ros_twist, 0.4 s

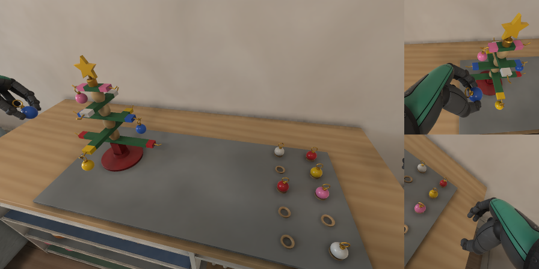R 519 -359 186, 0 0 -100, 100 0 0, 48, tips 15 15 124, 24 78 126, 6 78 125, -10 40 66, -22 39 59. L 453 578 285, -1 -56 -83, -96 -24 17, 27, tips 15 -23 125, 24 -65 125, 7 -64 126, -10 -43 57, -22 -42 52. Base. Head 14 30. Camera 154 23 524, 76 21 -62, 24 -97 -4

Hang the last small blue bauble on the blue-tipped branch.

right_twist: {linear: {x: 0.000, y: 0.000, z: 0.000}, angular: {x: 0.00, y: 0.00, z: 0.00}}
right_gripper: {position: 0.048}
right_thumb: {thumb_x: 0.000, thumb_y: 0.000, thumb_z: 0.000}
right_index: {index_x: 0.000, index_y: 0.000, index_z: 0.000}
right_middle: {middle_x: 0.000, middle_y: 0.000, middle_z: 0.000}
right_ring: {ring_x: 0.000, ring_y: 0.000, ring_z: 0.000}
right_little: {little_x: 0.000, little_y: 0.000, little_z: 0.000}
left_twist: {linear: {x: 0.196, y: 0.078, z: -0.145}, angular: {x: 0.73, y: -0.01, z: 0.18}}
left_gripper: {position: 0.012}
left_thumb: {thumb_x: 0.004, thumb_y: 0.000, thumb_z: -0.001}
left_index: {index_x: -0.003, index_y: 0.000, index_z: 0.000}
left_middle: {middle_x: 0.000, middle_y: 0.000, middle_z: 0.000}
left_ring: {ring_x: 0.000, ring_y: 0.000, ring_z: 0.000}
left_little: {little_x: 0.000, little_y: 0.000, little_z: 0.000}
cmd_vel: {linear: {x: 0.000, y: 0.000}, angular: {z: 0.000}}
head: {pan: 0.00, tilt: 0.00}
